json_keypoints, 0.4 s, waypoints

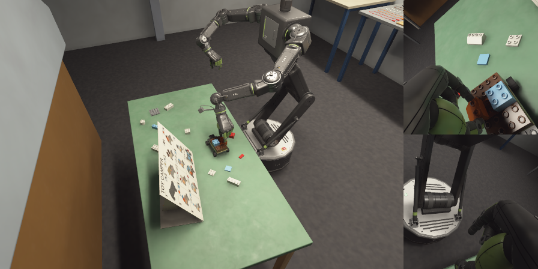R 368 -241 875, 1 0 -100, -74 67 -1, 26, tips 15 19 125, 15 75 125, 6 44 74, -10 40 66, -22 39 60. L 563 425 822, -1 0 -100, 10 -100 0, 14, tips 16 -28 124, 16 -68 125, 7 -45 62, -10 -43 56, -22 -41 51. Base. Camera 910 1311 1773, -18 -70 -69, -95 29 -5
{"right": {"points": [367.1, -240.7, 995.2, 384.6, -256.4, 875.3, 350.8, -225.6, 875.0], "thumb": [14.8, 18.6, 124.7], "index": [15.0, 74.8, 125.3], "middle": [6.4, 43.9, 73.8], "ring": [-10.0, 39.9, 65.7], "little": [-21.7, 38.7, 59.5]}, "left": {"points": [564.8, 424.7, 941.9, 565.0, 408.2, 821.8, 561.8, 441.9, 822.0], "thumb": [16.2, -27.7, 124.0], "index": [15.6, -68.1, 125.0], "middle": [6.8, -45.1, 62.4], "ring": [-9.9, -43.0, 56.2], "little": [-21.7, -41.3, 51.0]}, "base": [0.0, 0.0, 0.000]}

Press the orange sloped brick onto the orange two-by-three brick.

{"right": {"points": [367.5, -240.5, 995.1, 385.1, -256.3, 875.3, 351.2, -225.4, 875.0], "thumb": [14.7, 18.6, 124.7], "index": [14.9, 74.6, 125.3], "middle": [6.4, 43.9, 74.0], "little": [-21.5, 38.7, 59.5]}, "left": {"points": [564.7, 424.7, 936.6, 564.2, 414.8, 816.6, 562.3, 435.2, 816.7], "thumb": [18.0, -50.5, 116.1], "index": [18.8, -44.9, 117.0], "middle": [6.8, -44.3, 63.0], "ring": [-10.0, -43.2, 56.1], "little": [-21.3, -41.3, 50.9]}}
